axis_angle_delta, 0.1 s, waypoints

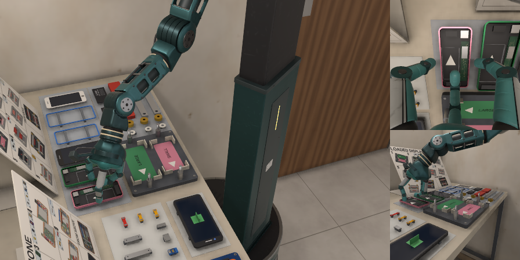R 76 544 36, 9 14 -99, 46 -88 -9, 60, tips 0 -52 153, 45 26 152, 9 -5 134. Base. Camera -661 1200 1030, 43 -64 -63, -82 -58 3

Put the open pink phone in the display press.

position: 0.0 -0.1 -1.1; rotation: -0.28 -0.37 0.89 0.2; thumb: 0.0 0.0 0.0; index: 0.0 0.1 0.0; middle: 0.0 0.0 0.0
base: 0.0 0.0 0.0
